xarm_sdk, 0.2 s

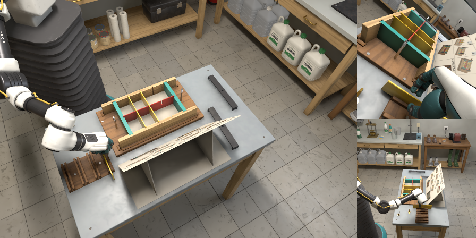R 494 -480 62, 0 0 -100, 70 71 0, 20, tips 15 29 124, 24 65 125, 6 64 125, -10 40 66, -21 39 59. Base. Camera 878 -853 970, -12 55 -83, 96 27 4
arm.set_servo_cartesian([494.4, -479.8, 61.7, 179.8, -0.1, 135.2])
arm.set_gripper_position(180)
arm.move_thumb(14.8, 29.1, 124.4)
arm.move_index(24.0, 64.6, 125.3)
arm.move_middle(6.1, 64.4, 125.0)
arm.move_ring(-9.9, 40.2, 66.2)
arm.move_little(-21.1, 38.8, 59.3)
base.move(0.0, 0.0, 0.0)

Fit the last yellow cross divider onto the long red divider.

arm.set_servo_cartesian([494.6, -479.5, 52.2, 179.8, 0.1, 135.2])
arm.set_gripper_position(179)
arm.move_thumb(14.7, 29.2, 124.4)
arm.move_index(24.0, 64.6, 125.2)
arm.move_middle(6.1, 65.0, 125.2)
arm.move_ring(-9.9, 40.2, 66.3)
arm.move_little(-20.7, 38.8, 59.3)
